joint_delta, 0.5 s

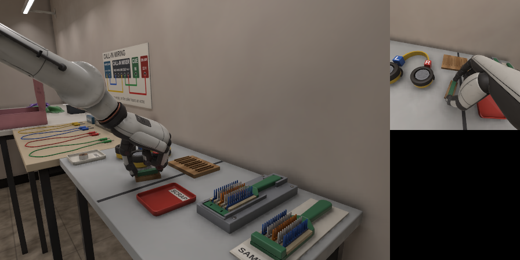R joints 10 -7 130 3 19 17, 589 -41 34, 19 30 -94, 85 -53 1, 31, tips 21 29 177, 23 102 178, 9 61 97, -14 57 87, -30 57 79. Torso joints 309. Camera 157 -544 285, 77 60 -22, 61 -79 -2

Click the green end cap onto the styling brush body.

R505488489494527490485t503529493i503472493m500501493r499502493l500502495
